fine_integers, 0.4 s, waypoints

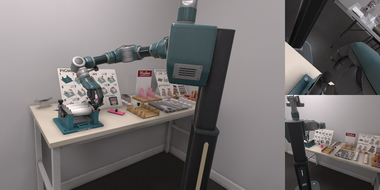R 452 -81 937, -12 0 -99, -85 51 10, 35, tips 15 22 124, 24 71 125, 6 72 125, -9 40 66, -22 39 59. Base. Camera 128 768 1213, 9 -97 -24, -99 -12 9
45240,-8090,93681,14957,-26374,-849,3476,1536,2166,12446,2379,7133,12530,600,7150,12515,-946,3963,6584,-2158,3925,5940,0,0,0

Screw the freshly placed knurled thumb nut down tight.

45433,-8116,92018,15286,-26166,-778,2844,1541,2291,12402,2377,7057,12530,598,7079,12514,-1016,4024,6681,-2061,3928,5945,0,1,0
